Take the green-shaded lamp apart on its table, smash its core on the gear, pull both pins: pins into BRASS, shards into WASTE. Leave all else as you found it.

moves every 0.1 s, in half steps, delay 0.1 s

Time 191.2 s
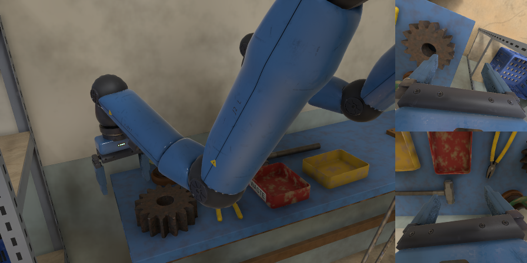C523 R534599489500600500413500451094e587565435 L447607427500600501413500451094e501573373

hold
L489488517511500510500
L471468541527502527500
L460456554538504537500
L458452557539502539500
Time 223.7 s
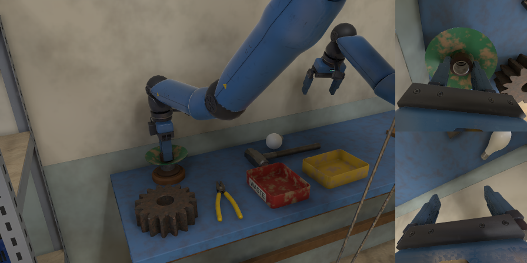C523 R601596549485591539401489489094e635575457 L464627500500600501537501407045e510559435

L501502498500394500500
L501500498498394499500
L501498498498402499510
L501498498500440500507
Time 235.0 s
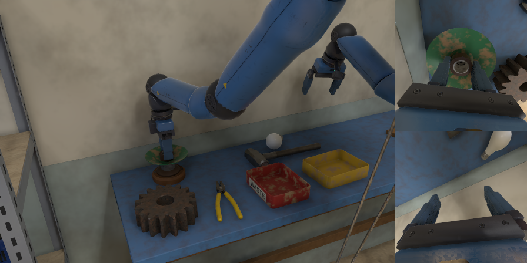C523 R601596549485591539401489489094e635575457 L464626500500600500538500408046e510559436

L499504497500396500500
L499500497499394502500
L499496497500402500500
L499486497500440500500
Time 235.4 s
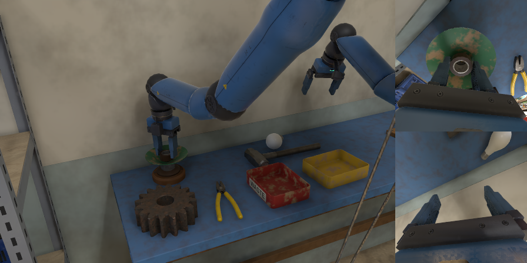C523 R601596549485591539401489489094e635575457 L464626500500600500593500462046e511559435

L501474498
L501464498
L500462500
L500476500
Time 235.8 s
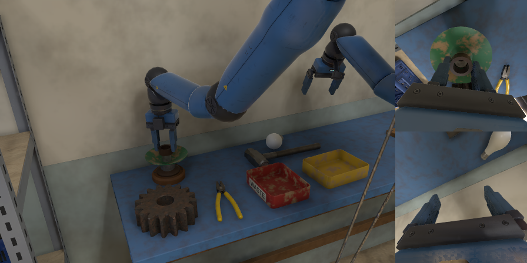C523 R601596549485591539401489489094e635575457 L464619500500600501598500479046e511560435

hold
hold
hold
hold
L469492467500522500500
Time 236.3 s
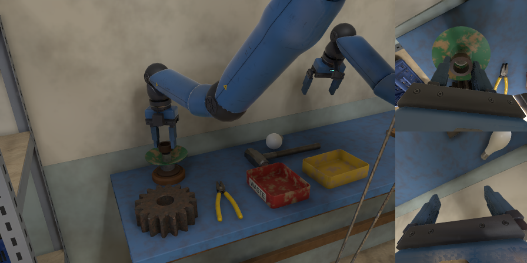C523 R601596549485591539401489489094e635575457 L464618500500600500598500478046e511559435

L437488433500546500500
L427496422501554498500
L430510425500556500500
L443542438500556500500
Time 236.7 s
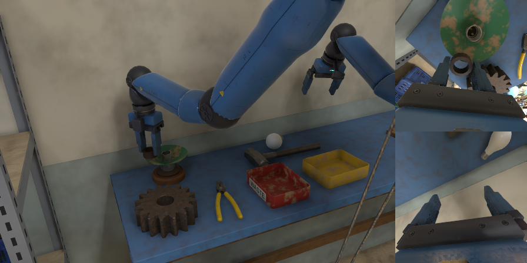C523 R601596549485591539401489489094e635575457 L451617486500600501585500447046e507561429

L460576458500554500500
L478594478499554502500
L488594488499550502500
L496570496499530502500
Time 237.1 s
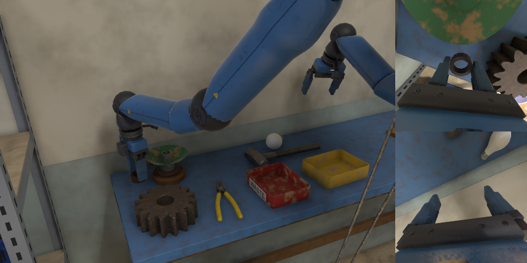C523 R601596549485591539401489489094e635575457 L443634478501600500556500417046e502561425

L500542500502510501500
L501522503502502501500
L500512500
hold
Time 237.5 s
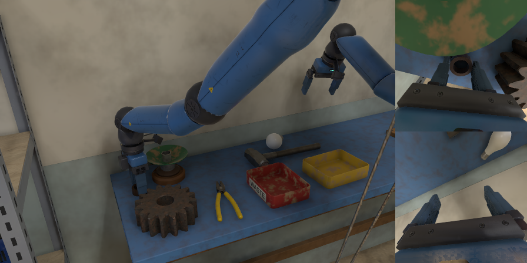C523 R601596549485591539401489489094e635575457 L443643478500600500549500413046e499557427

hold
hold
L502500501500500500512
hold
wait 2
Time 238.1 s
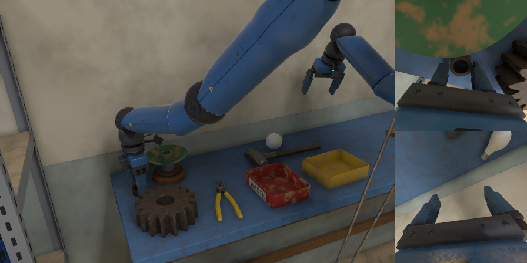C523 R601596549485591539401489489094e635575457 L443643478500600500549500413046e499557428

hold
hold
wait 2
L498476499
L498452499502504501472
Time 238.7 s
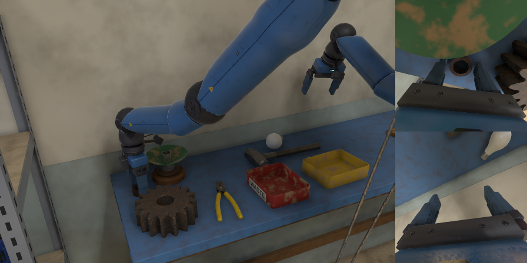C523 R601596549485591539401489489094e635575457 L443643478500600500549500413058e499557428

L500444500505526509500
L500442500508550520500
L504438497507566526500
L510434494504574529500
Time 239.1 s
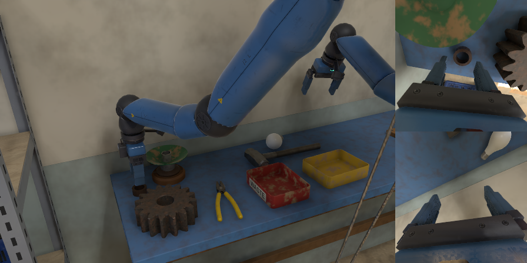C523 R601596549485591539401489489094e635575457 L443631478493600505530507405058e506565422

L521436490502574532500
L530444484498574535500
L541462476493574537500
L551480474491572540500
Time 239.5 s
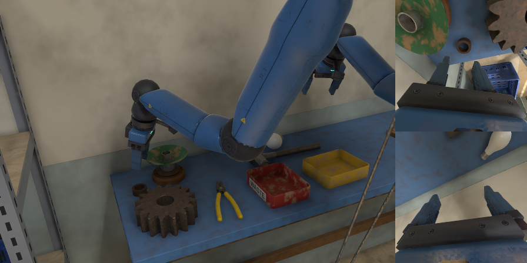C523 R601596549485591539401489489094e635575457 L447617476474595516472508404041e519575412

L557496475488570543500
L559506480483568543500
L560510496480568546500
L560512514479564547500
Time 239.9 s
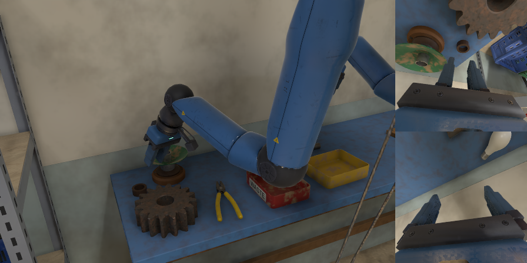C523 R601596549485591539401489489094e635575457 L459615471456586526428484433030e536582397

L558512527475560550500
L556510536472558551500
L552510544470556552500
L548510546467552553500
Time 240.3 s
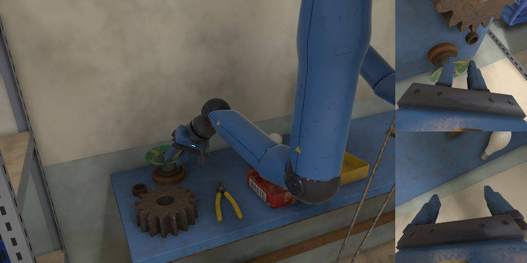C523 R601596549485591539401489489094e635575457 L472618476440572535420444478030e546583386

L548508548464548554500
L543506548465542552500
L527502531480526532500
hold
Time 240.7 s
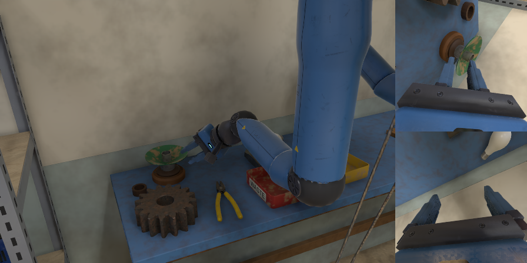C523 R601596549485591539401489489094e635575457 L483620487428555543450417523030e546583385

L501500498500500500500
L499500497
L496502500
L485510508
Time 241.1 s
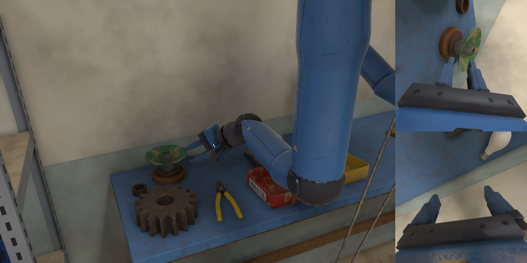C523 R601596549485591539401489489094e635575457 L484620488427553544455415527030e546583385

L475518514
L471522519
L472522520
L479516512
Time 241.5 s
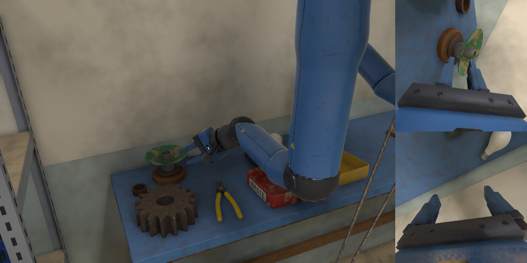C523 R601596549485591539401489489094e635575457 L479623491427553544454415527030e545583389

L488508507
L495504502
hold
L500498500
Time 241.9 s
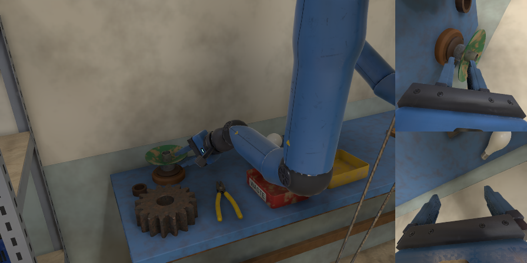C523 R601596549485591539401489489094e635575457 L476626493427553544454415527030e544583393

L500498500500500500470
hold
hold
hold
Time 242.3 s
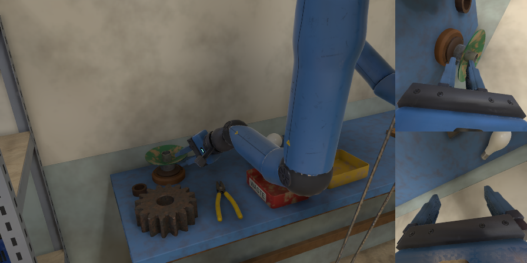C523 R601596549485591539401489489094e635575457 L476626493427553544454415527018e544583393

hold
hold
hold
hold
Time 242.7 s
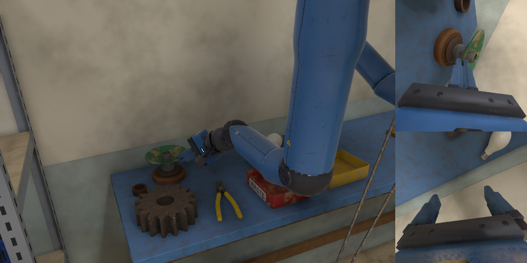C523 R601596549485591539401489489094e635575457 L476625493427552544455415527002e544583393

L500474500500500500500
L500444500
L500430500
L506438501502502501500
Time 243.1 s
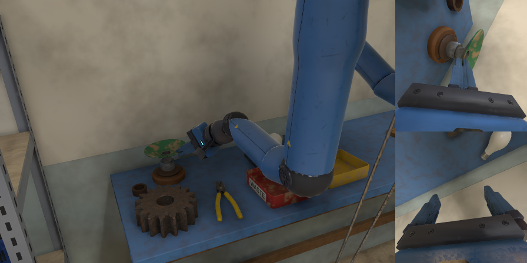C523 R601596549485591539401489489094e635575457 L476618493427553544455415527002e544583392

L537468516500514500500
L570502530498528499500
L582526536498534499500
L579542535501534498500
